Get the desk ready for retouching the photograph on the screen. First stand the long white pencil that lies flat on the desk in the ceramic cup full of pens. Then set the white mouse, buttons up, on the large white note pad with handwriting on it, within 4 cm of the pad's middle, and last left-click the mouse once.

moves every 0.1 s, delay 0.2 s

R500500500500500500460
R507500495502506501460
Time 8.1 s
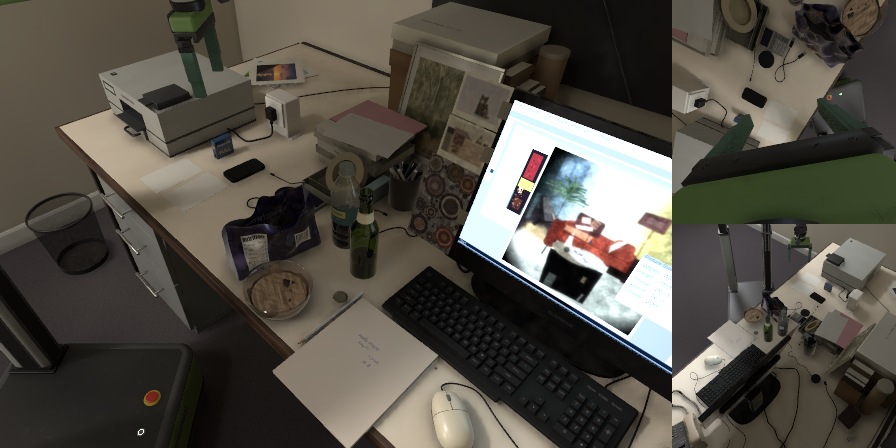C541 R426602482505600504489504401110e404535464

R517499487505514502460
R531499476509525504500
R543497465513535506500
R550495456515542507500
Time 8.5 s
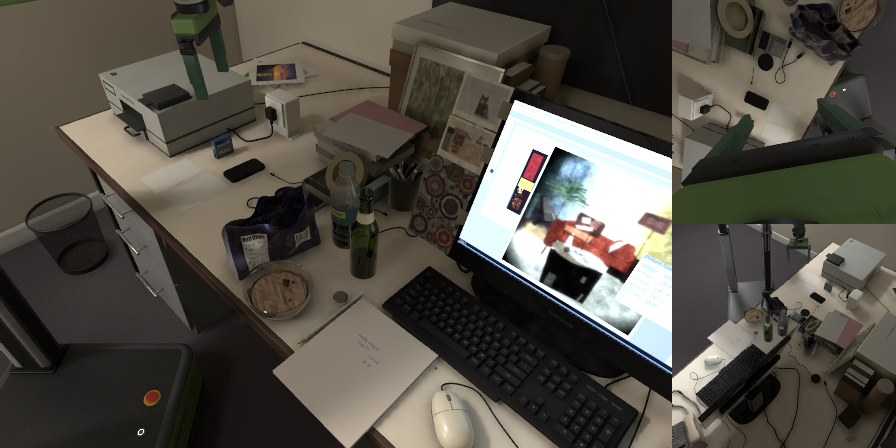C541 R430602479504600507478508403110e406535462

R553493451516544507460
R551491448516543507460
R549490446516542506460
R546489443515541506461
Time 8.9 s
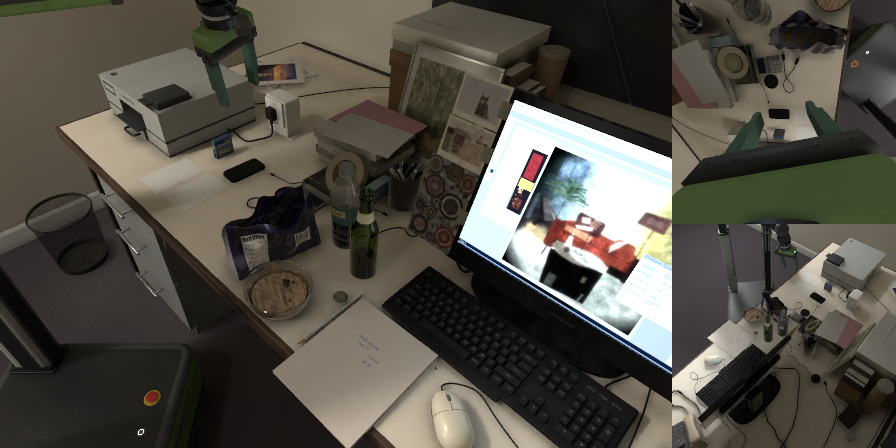C541 R447600464503597525433520429066e421535441

R543488441515540506500
R540487439516538506500
R538486438516537506500
R535485436516535506500
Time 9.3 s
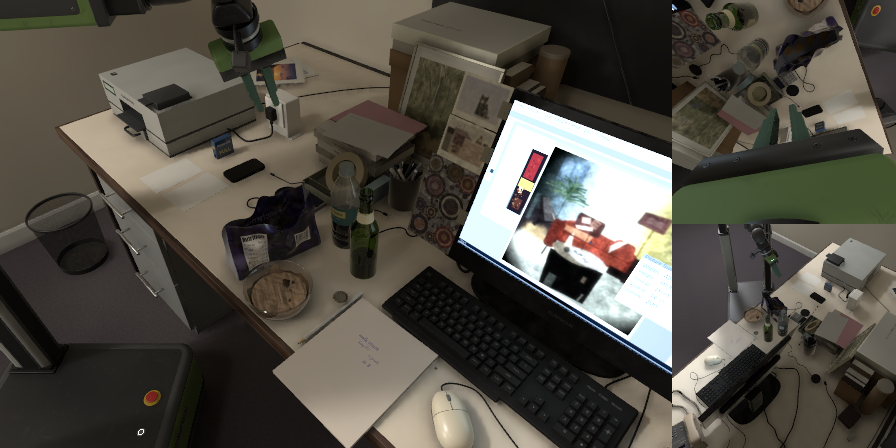C541 R464596443512591540406523476019e430535416

R532485434516534505500
R529484433516533505500
R526484431516533504500
R523483430516532504500
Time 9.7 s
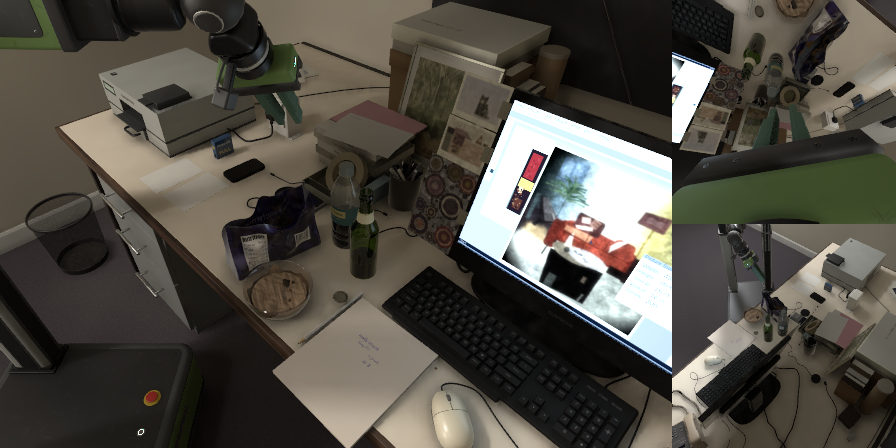C541 R476590420525583550404516523019e434535391

R519483429516531504500
R514485437514526503500
R510488450511520502500
R506492468507513501500
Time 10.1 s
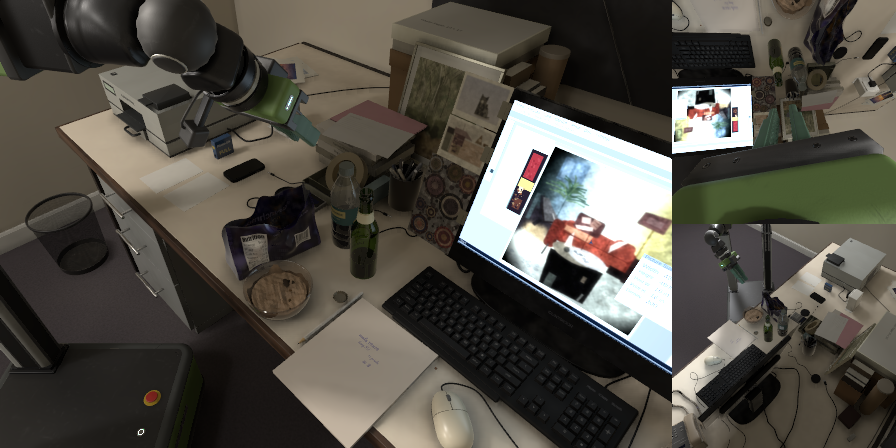C541 R484584394542574553420502560019e432535368

R503495482504508501500
R502498492502504500500
R501499497
hold
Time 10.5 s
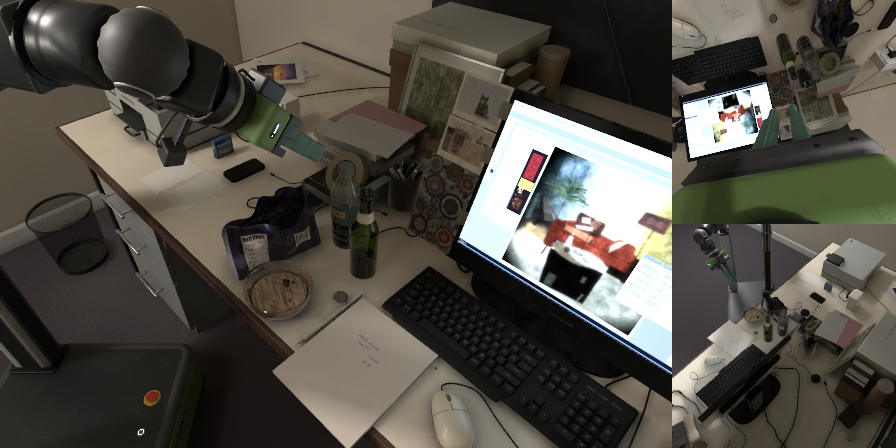C541 R486582383549569553431495572019e429535357

hold
hold
R500502500
R500505500e500505500
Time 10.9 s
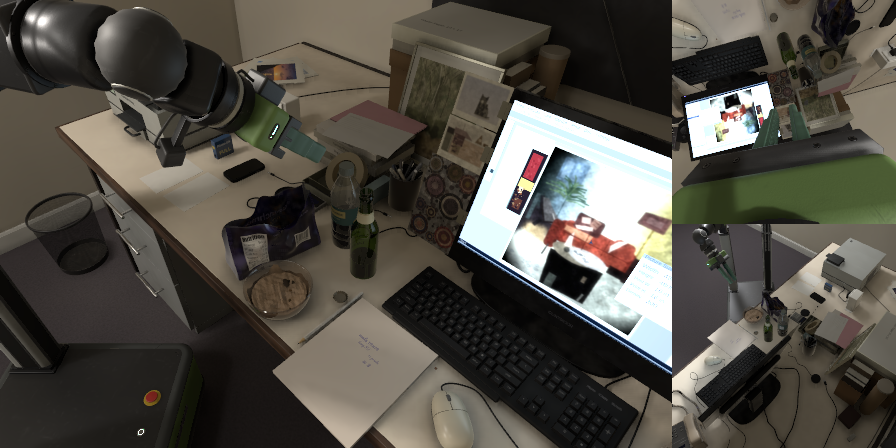C541 R486581382550569552431495572019e429535356

R500509500e500509500
R500513500e500513500
R500517500e500517500
R500521500e500521500
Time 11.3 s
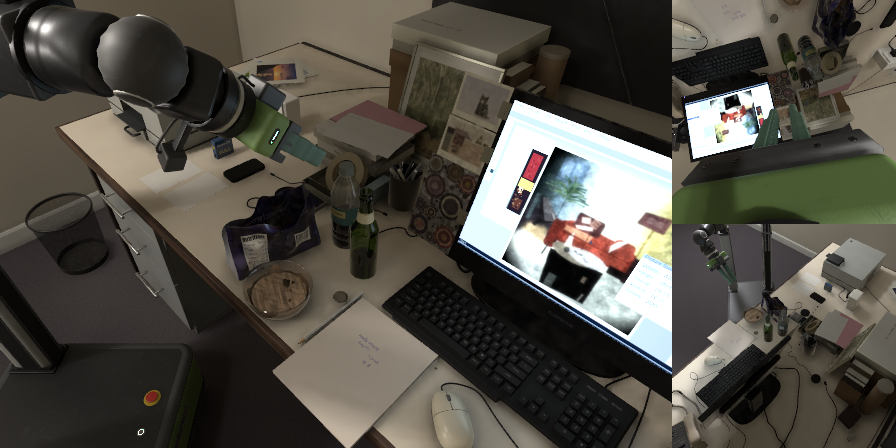C541 R486583382550569552431495572019e429536356

R500525500e501524500
R500528500e501526501
R500531500e502527502
R500533500e503527502
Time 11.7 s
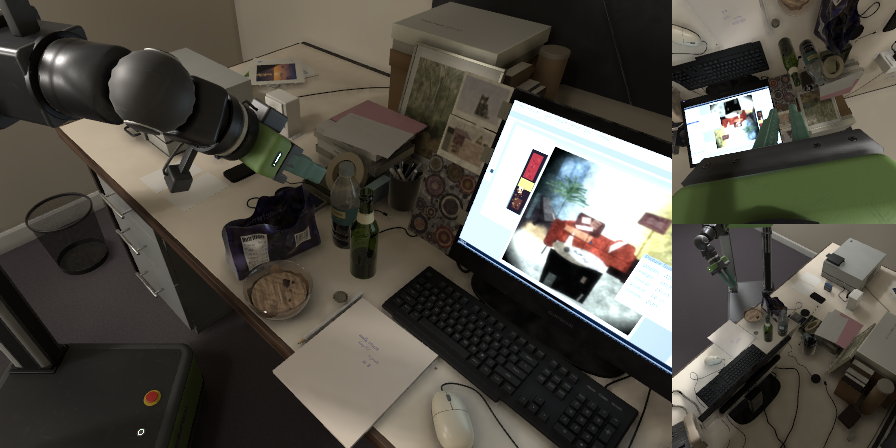C541 R486591382550569552431495572019e429544356

R501533500e503527502
R501530500e502527501
R500530500e501527501
R500529500e500527500
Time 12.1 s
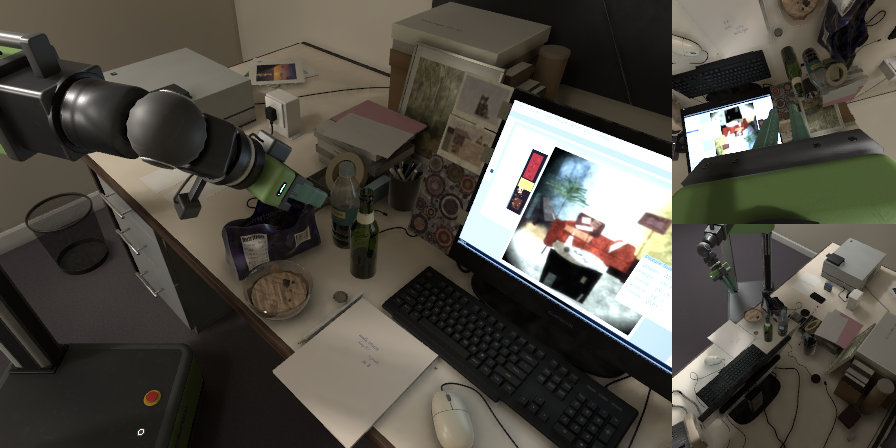C541 R486602382549571551431495572019e430554357

R500531500e501527501
R500530500e501527501
R500530500e501527501
R500530500e500527500
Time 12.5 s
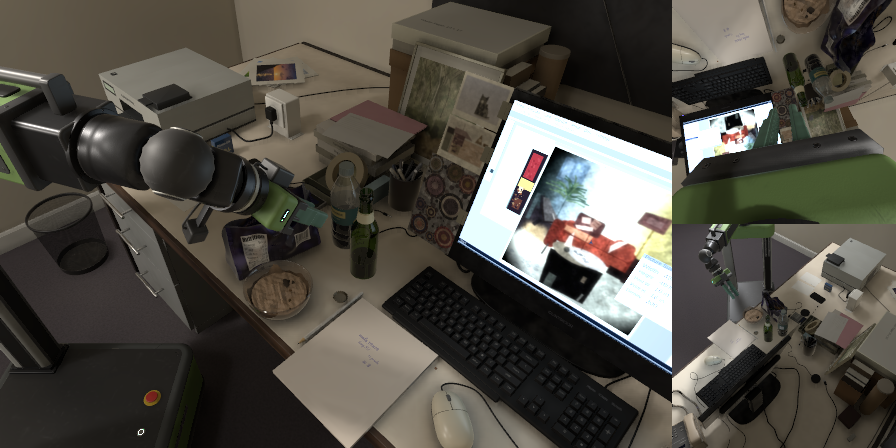C541 R486612382549571551431495572019e430564357

R500530500e501527501
R500531500e501527501
R500529500e500527500
R500529500e500527500
